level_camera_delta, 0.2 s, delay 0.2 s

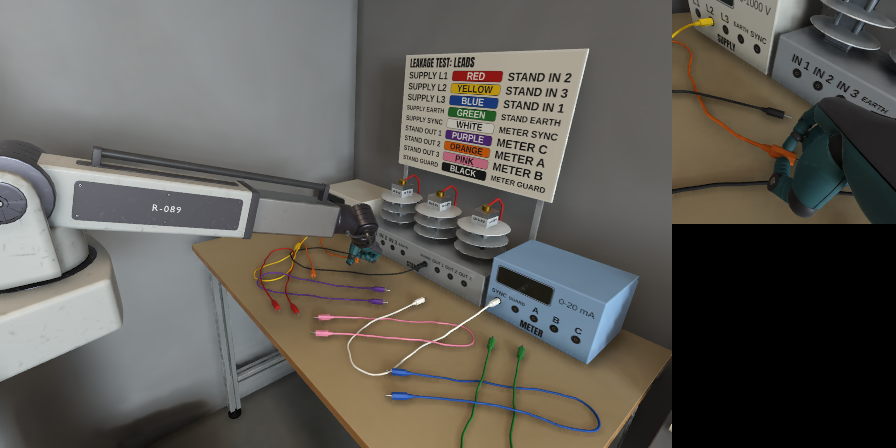R 58 530 983, -33 93 18, 61 7 79, 0, tips 18 36 104, 19 58 103, 7 32 70, -8 29 64, -17 31 56. Base. Camera 557, 0 38 92, 100 -1 0

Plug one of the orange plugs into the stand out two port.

R522513510500467501501t502518488i503484489m500500501r499500498l500500501 B500500500
